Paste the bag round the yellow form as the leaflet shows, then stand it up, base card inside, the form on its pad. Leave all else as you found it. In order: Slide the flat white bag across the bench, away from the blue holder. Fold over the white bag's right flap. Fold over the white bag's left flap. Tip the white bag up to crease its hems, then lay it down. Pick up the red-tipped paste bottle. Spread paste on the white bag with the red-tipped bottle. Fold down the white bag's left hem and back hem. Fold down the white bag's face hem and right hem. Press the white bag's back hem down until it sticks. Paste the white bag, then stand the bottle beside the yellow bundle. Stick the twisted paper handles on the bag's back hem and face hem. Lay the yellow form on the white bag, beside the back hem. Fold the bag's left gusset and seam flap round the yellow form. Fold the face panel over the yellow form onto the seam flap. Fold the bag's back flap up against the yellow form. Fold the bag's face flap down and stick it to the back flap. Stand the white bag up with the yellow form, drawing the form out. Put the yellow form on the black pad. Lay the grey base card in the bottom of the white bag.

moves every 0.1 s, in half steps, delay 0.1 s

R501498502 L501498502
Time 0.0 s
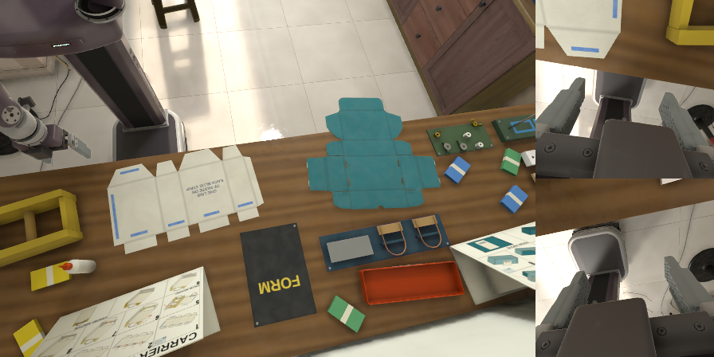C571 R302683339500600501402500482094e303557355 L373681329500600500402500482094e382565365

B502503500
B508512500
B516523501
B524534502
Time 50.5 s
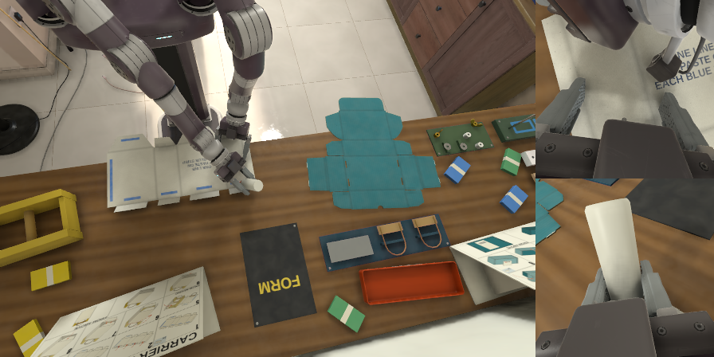C571 R502716318569550448440500420039e428632374 L485723352486581444403501525094e498608375

R477498497
R476498495
R479498496
R487498499
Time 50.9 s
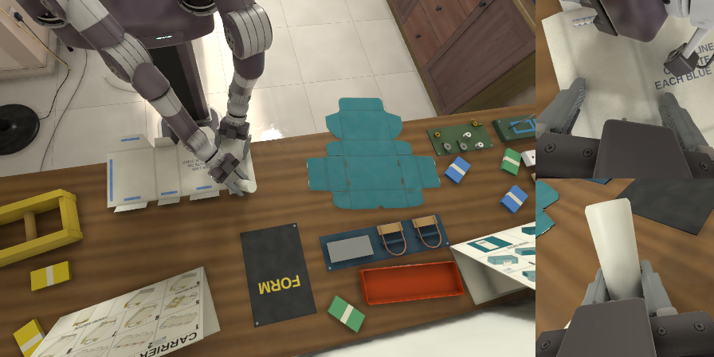C571 R497716317569550448440500420039e426630373 L485723352486581444403501525094e498608375

hold
R497490499
R490484498497502499500
R458486490497510499500
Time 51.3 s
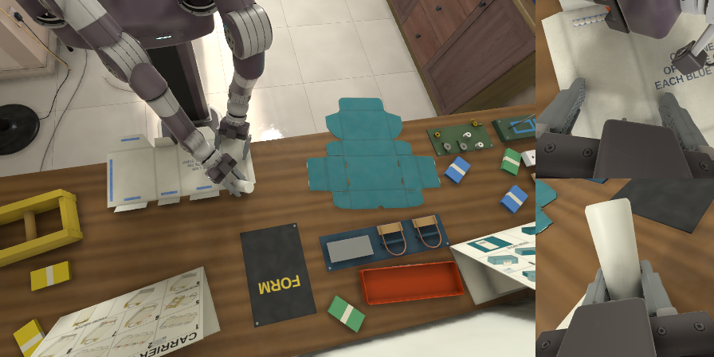C571 R496714317569550448440500420039e426628372 L485723352486581444403501525094e498608375

R426492480500518500500
R415498475500522500500
R423502479500520500500
R452508486500514500500
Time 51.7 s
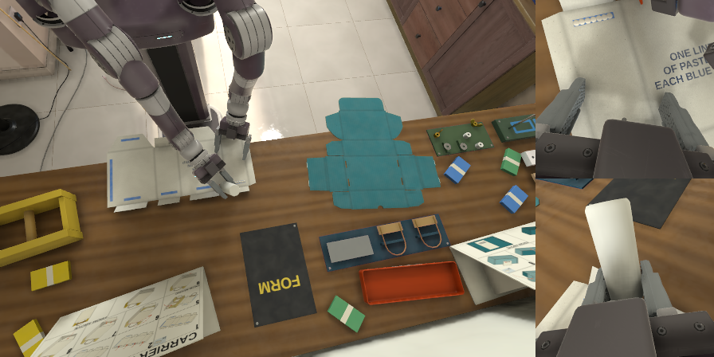C571 R481714313562550439430500428039e421623370 L485723352486581444403501525094e498608375

R482512495
R494510501
hold
R489500500
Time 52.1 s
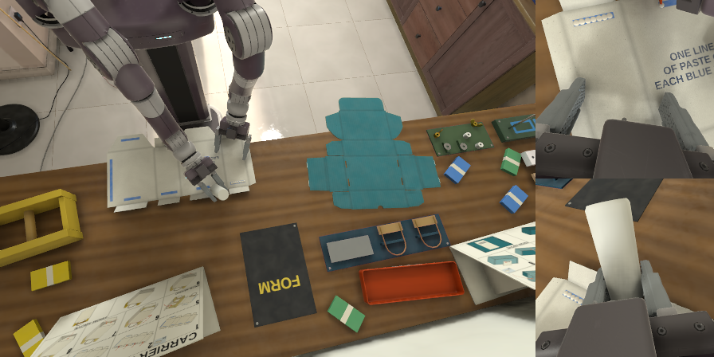C571 R477716312559550437427500432039e421624370 L485723352486582444403501525094e498608375

R480500498
R474498496
R477498497
R479498496
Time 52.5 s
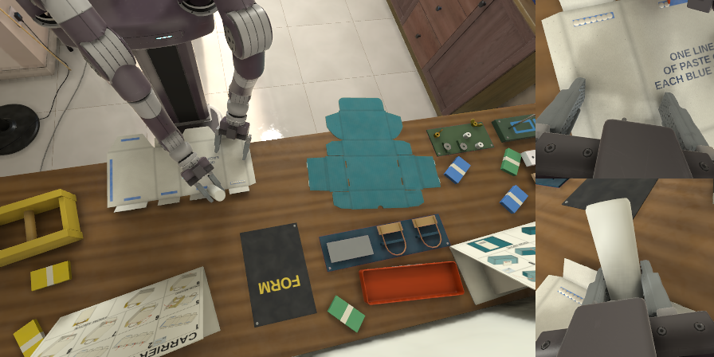C571 R473716311559550437427500431039e419623368 L485723352486582444403501525094e498608375

R479498496
R477498497
R476498495
R477498497
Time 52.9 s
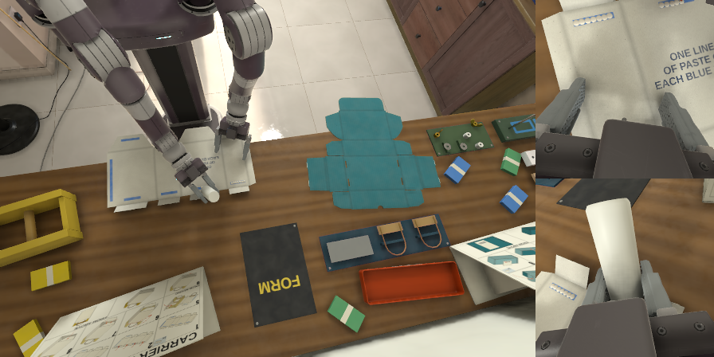C571 R468716311559550437427500431039e416623366 L485723352486582444403501525094e498608375

R479498496
R486498497
R496496500
R499488503
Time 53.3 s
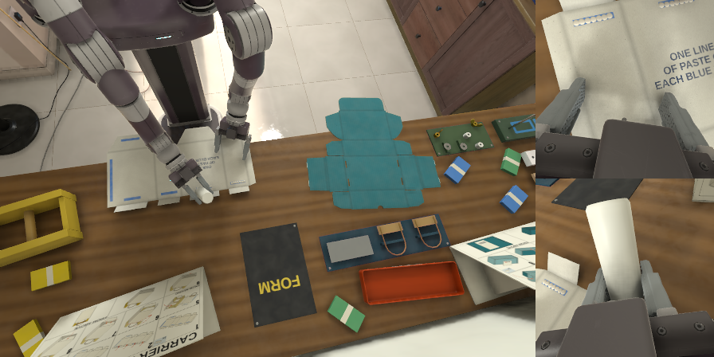C571 R465716310559550437427500431039e415622365 L485723352486582444403501525094e498608375

R499482503
hold
R500494500
hold
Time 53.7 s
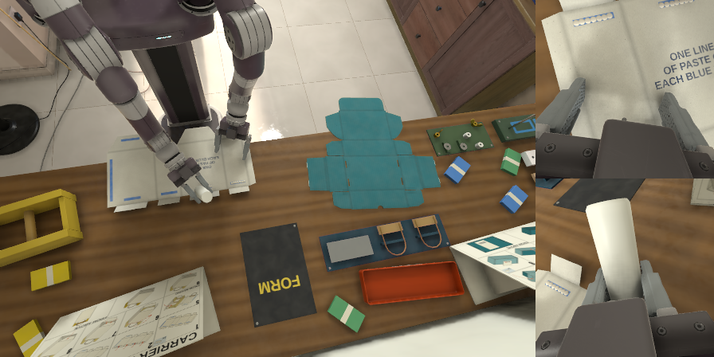C571 R465714310559550437427500431039e415620365 L485723352486582444403501525094e498608375

hold
R455496487500514500500
R413496474500526500500
R406498473500528500500
